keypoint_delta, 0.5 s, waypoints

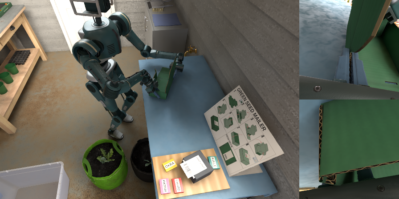R 68 948 861, 57 80 -19, 33 -1 94, 20. L 187 919 1038, -34 22 -91, -94 0 35, 3. Base. Camera 975, 0 76 65, 100 0 0

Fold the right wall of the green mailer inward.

R500506500508497516495498478 L501506501503501499494501502 B500500500
